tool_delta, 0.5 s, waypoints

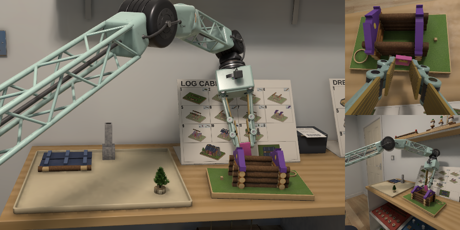R 242 428 1349, 14 84 -52, -98 19 4, 31. Base. Camera 1355, 1 25 97, 100 -3 0

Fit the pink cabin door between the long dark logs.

R507482530500505491492 B500500500
